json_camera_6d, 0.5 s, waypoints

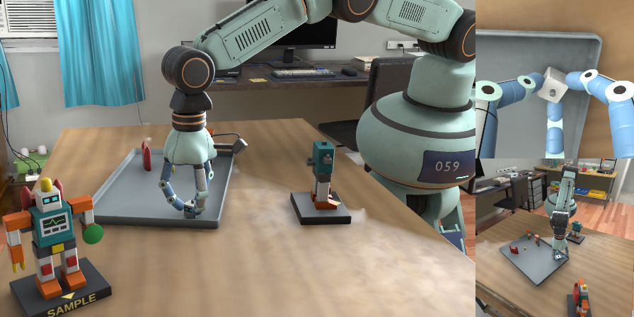R -87 84 898, -1 94 35, -54 29 -79, 26, tips 0 -21 146, 19 10 146, -17 11 146. Base. Camera 423, 1 -94 -35
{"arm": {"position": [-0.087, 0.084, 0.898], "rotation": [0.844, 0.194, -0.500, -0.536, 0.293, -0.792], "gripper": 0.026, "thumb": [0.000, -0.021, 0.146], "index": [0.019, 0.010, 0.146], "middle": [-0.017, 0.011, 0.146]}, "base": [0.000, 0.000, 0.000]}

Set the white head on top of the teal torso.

{"arm": {"position": [-0.033, 0.034, 0.888], "rotation": [0.978, 0.077, -0.191, -0.206, 0.345, -0.916], "gripper": 0.011, "thumb": [0.000, -0.012, 0.143], "index": [0.010, 0.005, 0.142], "middle": [-0.007, 0.004, 0.140]}, "base": [0.000, 0.000, 0.000]}
